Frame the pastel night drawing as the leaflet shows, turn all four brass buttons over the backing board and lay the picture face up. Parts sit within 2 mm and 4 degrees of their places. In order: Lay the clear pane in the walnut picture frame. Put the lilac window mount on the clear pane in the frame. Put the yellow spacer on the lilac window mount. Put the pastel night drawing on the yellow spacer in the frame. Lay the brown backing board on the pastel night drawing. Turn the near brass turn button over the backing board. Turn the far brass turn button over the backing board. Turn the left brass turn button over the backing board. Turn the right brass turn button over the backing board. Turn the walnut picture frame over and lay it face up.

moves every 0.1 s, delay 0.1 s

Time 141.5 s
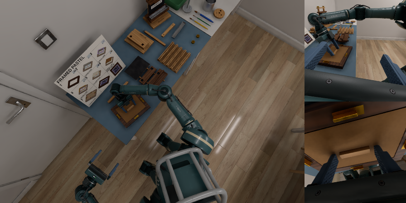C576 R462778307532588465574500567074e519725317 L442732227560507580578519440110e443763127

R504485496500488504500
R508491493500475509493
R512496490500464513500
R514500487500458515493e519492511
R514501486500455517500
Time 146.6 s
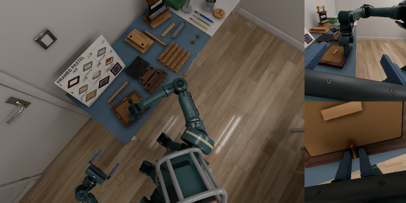C576 R475780293500600501575500566016e542725328 L442732227560507580578519440110e443763127

R499486501500498500500
R493486508500488500500e498491500
R486490517500476500500e495491499
R480495524500465500500
R476499529500457500500
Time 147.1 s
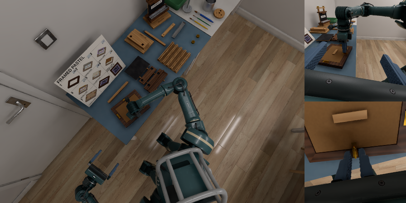C576 R472775297500600501563500577016e541722327 L442732227560507580578519440110e443763127

R474502531500453501500
R474502532500453501500
R474502532500453501500
R474501531501454501500
R477501527501459501500
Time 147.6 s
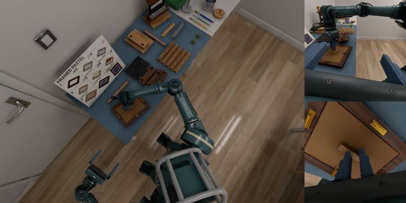C576 R459775312500600500488500599016e533722325 L442732227560507580578519440110e443763127

R480501524501465501500
R486501518500474501500
R491501512500482501500
R495500505500490500500
R498500502501497500500
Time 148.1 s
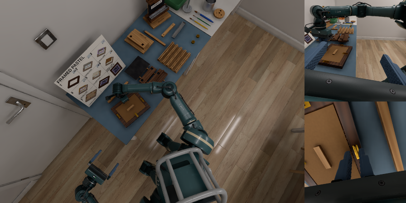C576 R450775323500600499437500578016e525722321 L442732227560507580578519440110e443763127

hold
hold
R500504498500499500500
R500508496501499500500
R500510497
